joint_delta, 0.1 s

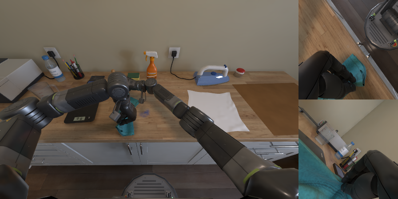R joints 58 -5 -54 39 119 -38 -95, 597 188 989, 31 61 -73, 5 76 65, 0, tips 14 37 125, 18 51 126, 3 50 125, -12 47 122, -28 49 109. L joints 69 34 -73 116 75 -101 -11, 348 137 1013, 0 59 -81, -3 81 59, 0, tips 14 -38 126, 22 -51 126, 4 -50 125, -13 -47 121, -28 -49 109. Torso joints 390. Base. Head 0 48. Camera 72 2 1480, 67 0 -74, 0 -100 0

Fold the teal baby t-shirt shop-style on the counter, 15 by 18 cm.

R504509462484571504455500t504525490i501485494m501494497r500500500l500501500 L498481496492490506509500t504472489i498515494m500505497r500499500l500500500 B500500500 E499499
